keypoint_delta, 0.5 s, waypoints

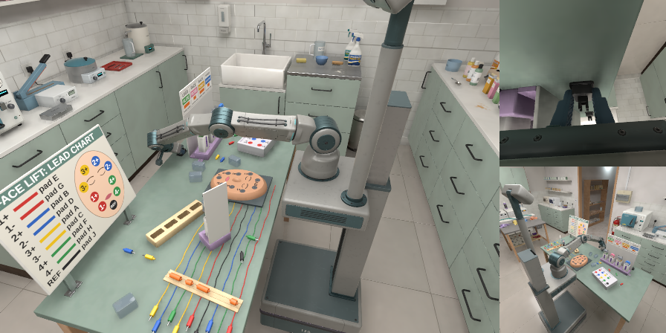R -363 810 1276, 23 69 68, -95 0 32, 26. Base. Camera 831, -1 58 81, 100 1 0

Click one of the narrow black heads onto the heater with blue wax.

R502470470472500509520500491 B500500499
